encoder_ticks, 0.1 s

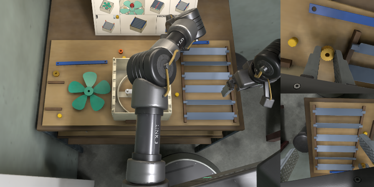R joints 151 16 -121 132 -43 36 -155, 356 -127 256, 0 0 -100, 0 100 0, 110. L joints 104 -13 -129 56 -60 33 -30, 615 -2 47, 1 0 -100, -24 -97 0, 24. Torso joints 726. Base. Camera 168 260 1045, 30 -9 -95, -25 -97 1
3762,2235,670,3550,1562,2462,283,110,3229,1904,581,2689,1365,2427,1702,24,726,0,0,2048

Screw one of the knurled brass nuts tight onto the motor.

3762,2235,670,3551,1562,2461,284,110,3276,1904,613,2675,1303,2467,1768,0,726,0,0,2048
